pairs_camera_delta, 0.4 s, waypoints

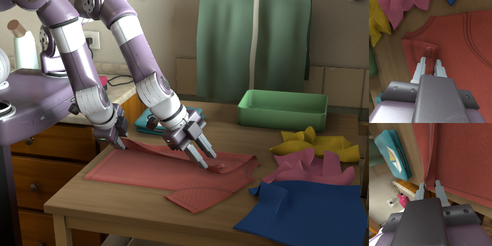R -171 45 1447, 20 45 87, -19 89 -42, 26. L 52 87 1326, 55 73 40, -60 68 -41, 26. Base. Camera 1383, -1 -94 -34

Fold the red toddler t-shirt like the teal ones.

R: position x=-10 y=+14 z=-38 rotation rx=-4.3 ry=-0.4 rz=+1.4 | L: position x=-20 y=+1 z=-16 rotation rx=-0.5 ry=-0.2 rz=+0.0 | base forward=+0 left=+0 turn_left=+0.0
